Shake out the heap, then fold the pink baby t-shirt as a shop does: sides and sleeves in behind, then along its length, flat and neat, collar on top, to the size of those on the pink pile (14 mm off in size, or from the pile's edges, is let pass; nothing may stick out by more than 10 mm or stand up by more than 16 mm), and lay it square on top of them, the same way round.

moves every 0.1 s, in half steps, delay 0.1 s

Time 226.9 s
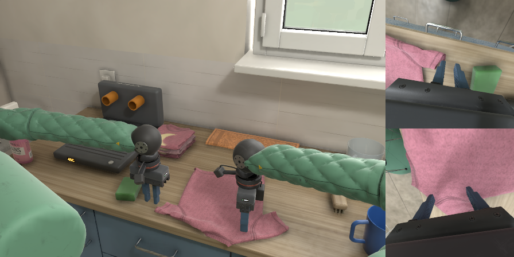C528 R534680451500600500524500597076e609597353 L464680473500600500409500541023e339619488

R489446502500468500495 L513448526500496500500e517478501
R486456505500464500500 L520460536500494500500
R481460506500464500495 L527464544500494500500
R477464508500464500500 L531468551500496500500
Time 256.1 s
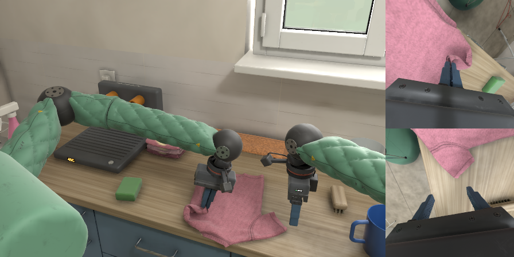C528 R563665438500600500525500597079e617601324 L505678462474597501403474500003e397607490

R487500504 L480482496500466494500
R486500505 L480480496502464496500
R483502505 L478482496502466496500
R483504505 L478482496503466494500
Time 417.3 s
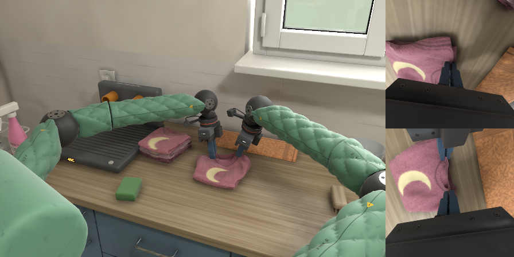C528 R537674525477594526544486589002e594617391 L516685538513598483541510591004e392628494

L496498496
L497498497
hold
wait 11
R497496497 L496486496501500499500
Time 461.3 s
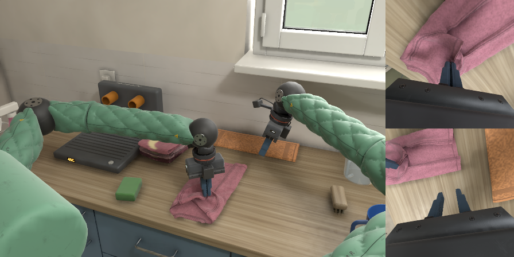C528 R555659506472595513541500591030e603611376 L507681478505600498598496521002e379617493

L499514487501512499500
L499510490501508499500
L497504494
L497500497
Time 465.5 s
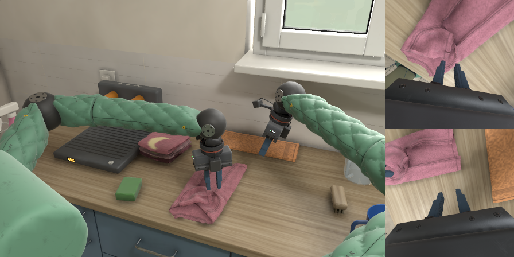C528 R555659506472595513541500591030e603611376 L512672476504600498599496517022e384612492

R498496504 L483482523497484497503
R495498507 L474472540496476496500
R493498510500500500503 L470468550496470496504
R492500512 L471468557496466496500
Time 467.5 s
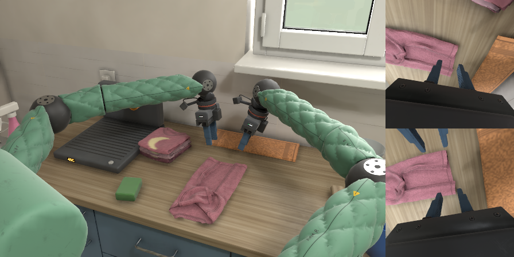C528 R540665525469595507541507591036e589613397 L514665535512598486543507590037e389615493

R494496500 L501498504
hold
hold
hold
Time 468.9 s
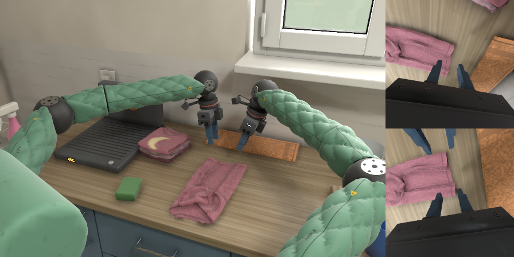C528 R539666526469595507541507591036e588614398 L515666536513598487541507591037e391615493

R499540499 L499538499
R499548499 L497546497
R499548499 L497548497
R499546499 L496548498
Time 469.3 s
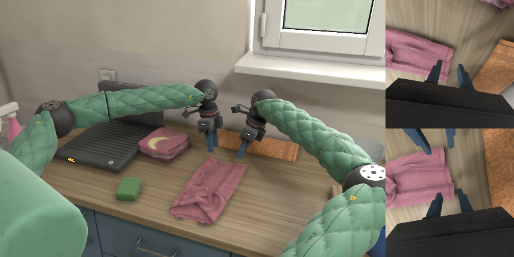C528 R539675526469595506541507591036e589618399 L515675536513598487541507591037e391619493

R499546499e489528518 L497548500
R499542499e489530518 L499542499
R499532499e488526519 L499534499
R499520499e489528518 L499518499
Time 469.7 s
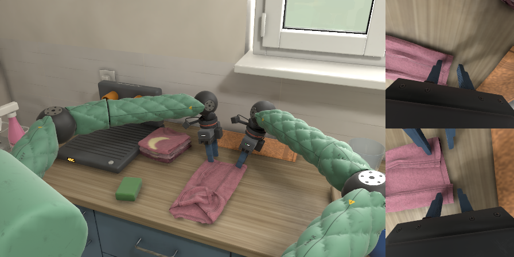C528 R539685526469595506541507591036e589622399 L515686536513598487541507591037e391624494

Re489522515
R500500497
hold
R499500499 L499500499
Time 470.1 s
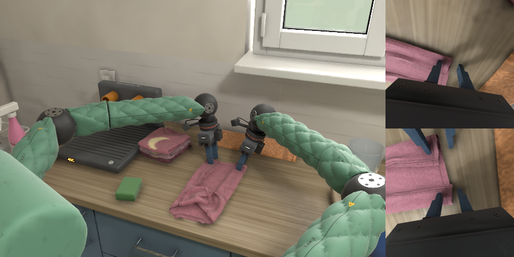C528 R539686526469595507541507591036e589624399 L515687536513598487541507591037e391626494

L497500497500500500497
R497500497
R497500494499500501493 L497500494499500501492
R496500493497500500500 L496500493
R495500491497500500487 L495500491497500500494
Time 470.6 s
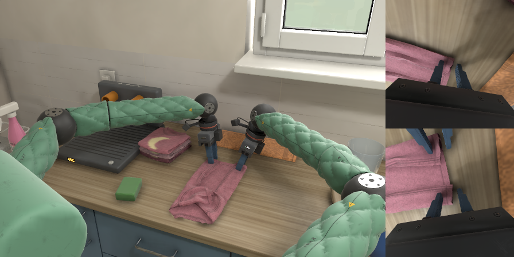C528 R539687525469595506541508591030e589624399 L515687536512598486541508591029e391626494

R495500491497500500500 L495500491497500500500
R496500493499500501493 L496500493496500501493
R495500491499500501500 L496500490
R495500491497500500494 L498500491499500501494
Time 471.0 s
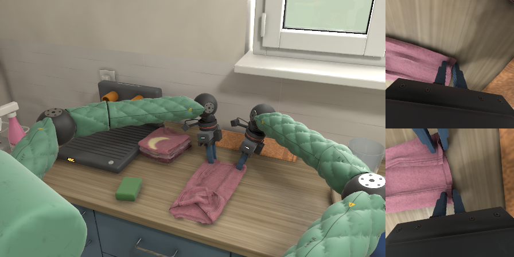C528 R538686524468595504541510591016e589624399 L514687535512598483541510591016e391626494

R495500491497500500500 L495500491
R495500491499500501495 L496500493499500501496
R496500490499500501500 L496500493
R496500493 L496500493
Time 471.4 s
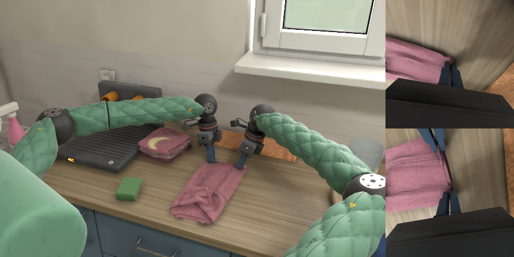C528 R538686523468595503541511591005e590624399 L514687533511598483541512591005e390626494

R497500494 L496500493
R497500494
R497500494499500501490
R497500497
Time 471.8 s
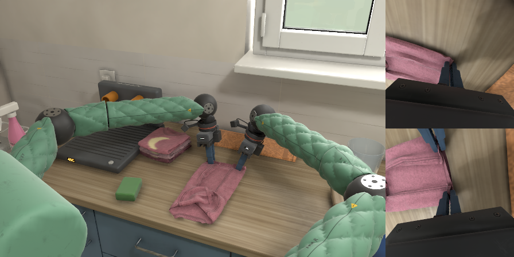C528 R538686522467594503541512591004e590624398 L514687533511598483541512591005e390626494

hold
hold
R497488497501500499500 L497488494
R496476496503500497500 L496474493501500499500
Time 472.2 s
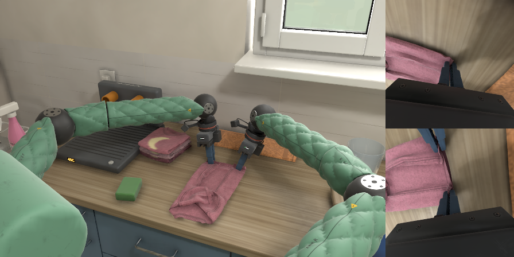C528 R538686522467594502541512590003e590624398 L514687533511598483541512591005e390626494

R493460490504500496500 L495458488504500496500
R492448486507500496500e497480500 L492446486507500496500
R491442481507500496500e499476496 L491444481507500496500
R490446477506500497500 L489448480506500497500
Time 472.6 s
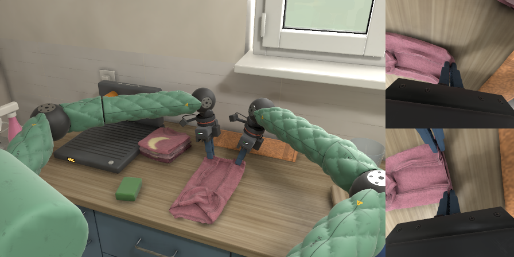C528 R537678520469595506541507591003e591620396 L513678530513598486541508591005e386622494

R487450474506500497500 L488450475506500497500
R484452471506500497500 L486452470506500497500
R483454467506500497500 L482456465506500497500
R482458462506500497500 L480460464506500497500
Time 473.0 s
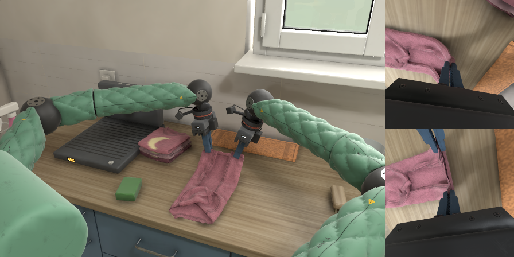C528 R534668515471595510541503591003e594614390 L510668525515598491541502591005e381616493

R480464461506500497500 L480466461506502497500e483484496
R479470460506500497500 L479468460506502497500
R478474455506500497500e511490479 L479472457506502497500
R476474454506498497500e509488481 L479474454506502497500
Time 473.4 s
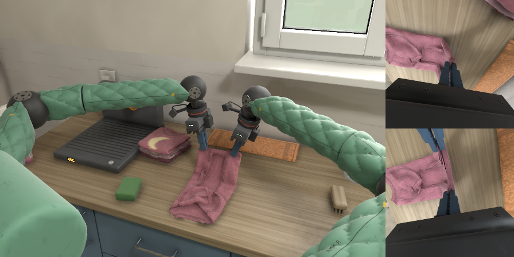C528 R530661506473595515541498591003e598609384 L506662517517598495542497591004e374610492

R478476452506500497500e511492479 L476478454506504497500
R476482451506500497500e512496478 L476482451506504497500
R476488451506500497500e512498478 L476490451506504497500
R475496452506500497500e511502482 L476494451507504496500
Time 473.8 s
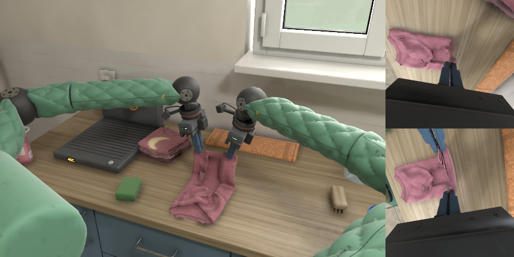C528 R525657496475595519541492591003e601605376 L502658507519598499544492590004e367607491

R476502451506500497500e511504482 L476504451506504497500
R477508451506500497500e512504481 L475508452506506497500
R475514449506498497500 L476514451507506499500
R476518451504498499500 L475518452507506499500
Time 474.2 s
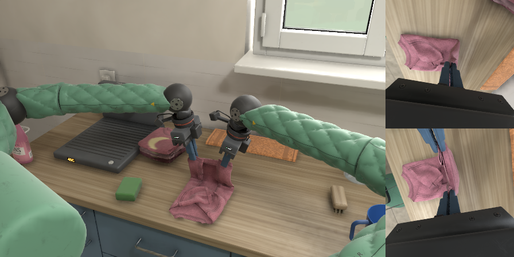C528 R521659486477594523541487590003e604604370 L497659497521598504547487587004e360606490

R478520455504500499500 L478520455506506497500
R478524458506500497500 L479522457506506497500
R479528460506500497500 L480528461506506497500
R482530462504500499500 L480532464506506497500
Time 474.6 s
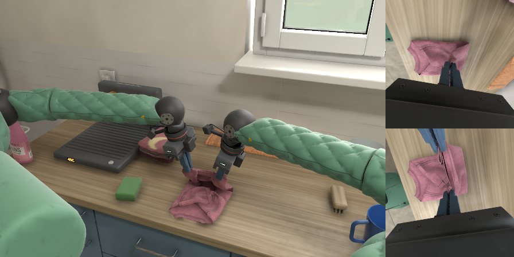C528 R516664477479594527540483590003e607605365 L493664488523597508550481584004e355607489

R482536465504500499500e506512495 L482536465506506500500
R483538467506500497500 L483538467507506499500
R484540465506500497500 L483540467507506499500e496520504
R484538468506500497500 L484538468506506497500e497516503
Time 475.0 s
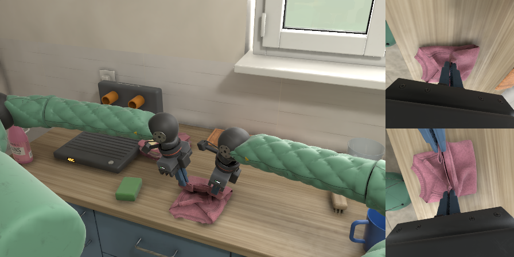C528 R513672470480593531540479589003e609607361 L489673481524596512554477581004e351610489

R488532475504500496500 L490532477506506497500
R492522483503500497500 L491524484504504499500
R495510491 L495510491
L497502494
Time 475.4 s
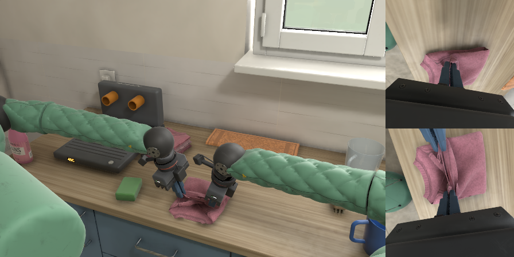C528 R511679465481592533540476589003e610609360 L487679477525596514556473578004e350612489

hold
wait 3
R497500494501500499500 L496500496
R493504490 L495504491
R493506487 L493506490
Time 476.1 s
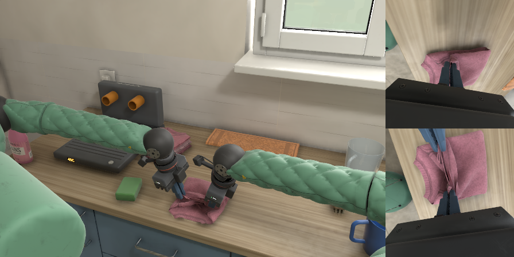C528 R511679465482592533540476589003e610610360 L487680476525596514556474578004e350612489

R493506487 L492506488
R493504487 L493506487
R492504488 L495504488
L496502493
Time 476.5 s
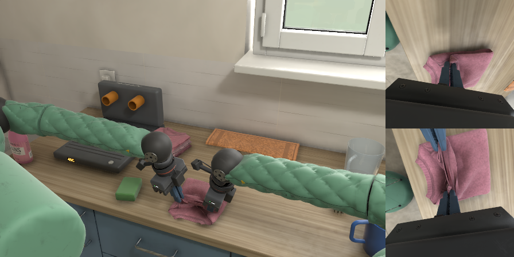C528 R509681463482592534540476588003e611610360 L486682474525596514556473578004e349613489

R496500496
hold
R499498499
R499498499500500500510 L499496499501500499503
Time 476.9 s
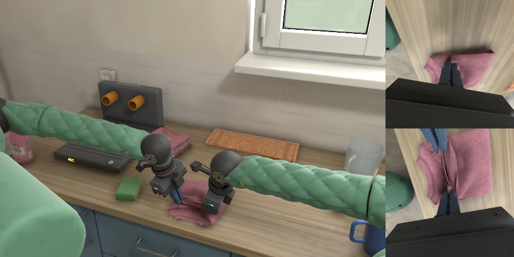C528 R509682462482592534540476588003e611610360 L485682473525596514556474578004e349614489

R499498499500500500504
R499498499500500500507 L499498499500500500506
hold
R497498497 L497498497
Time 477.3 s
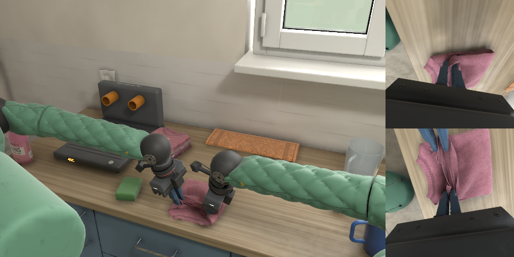C528 R509682462482592533540476589008e611611360 L485682473526596514556473578010e349614489

hold
R499498499500500500506 L499498499500500500506
L499498499
hold
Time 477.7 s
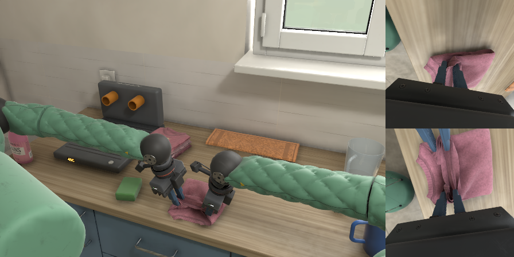C528 R509682462482592533540476589016e611611360 L485682473526596514556473578016e349614489

R497496497
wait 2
R499498499
hold
L497498497
R495498491 L495498491
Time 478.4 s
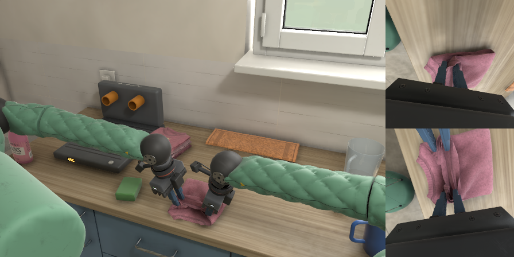C528 R509682462482592533540476589016e611611360 L485682473526596514556473578016e349614489

R492500483 L494500484500502500500
R491500478499500501500 L491500478499502501500
R491498478 L490498477499502501500
R489490483497500500500e498496504 L489490483499502501500
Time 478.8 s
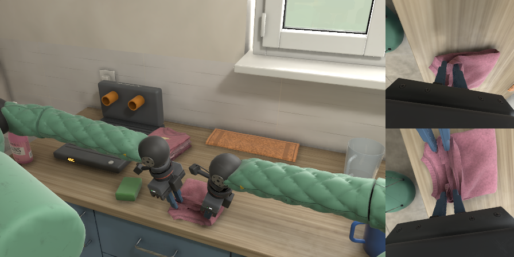C528 R508682458481593533540477589016e611611359 L484683470525596513557474578016e348614489

R492480488496500501506e496490504 L492480488499500501506
R496472493496500501500 L495472494497500503500e504488499
R499470496494500500515 L496470496496500504515e509484498
R500470494493500495500 L496470498496498504500e509486498
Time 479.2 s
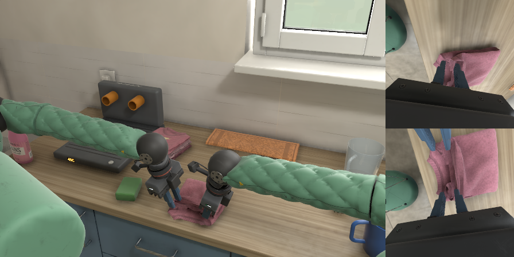C528 R507678456480593530540479589031e611609358 L483679468524596512558476578031e348612489

R502472496493502495510 L494472500495496507510e508492500
R504470496490502495500 L491470502495496507500
R504472496490502495505 L489472502495496507505
R503476494493500495500 L489476502496496504500
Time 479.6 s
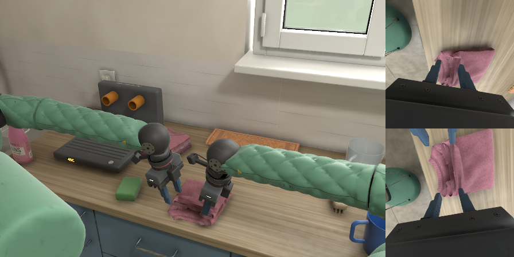C528 R508673456484596524541484590046e610604358 L481673468519598509557482580047e348608488

R502482496494500497500 L491484502497498503500
L496490501
hold
R500498497
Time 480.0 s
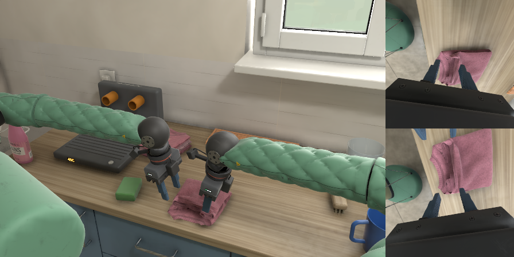C528 R508670455485597521541486590046e609602359 L480671469517598507556484581046e347607487

hold
hold
hold
R499502499501500501500 L499502499501500501500
R497508497501498501503 L499510499503502503503
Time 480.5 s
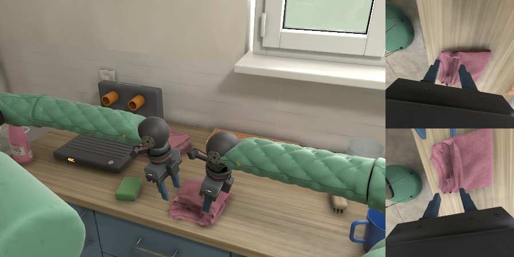C528 R508670455485597522541486590046e609602359 L480671469517598507556484581046e347607487

R497516494504496502500 L499516499503504503500
R495520494506494503505 L497520500503504503505
R495522494504494504500 L496522498503504503500
R497522494504494504500 L497522497506504503500
